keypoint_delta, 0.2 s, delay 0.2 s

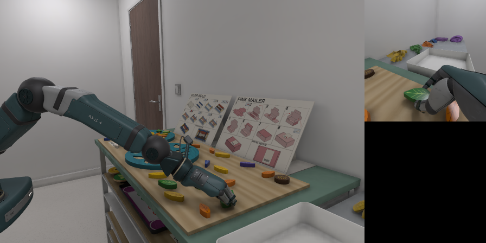R 111 327 608, 51 75 42, 63 1 -78, 19, tips 15 22 124, 15 68 126, 6 44 66. Base. Camera 362, 0 17 98, 100 3 0

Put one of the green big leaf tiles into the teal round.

R494475531503501492486500517t500506499i501494499m500500500
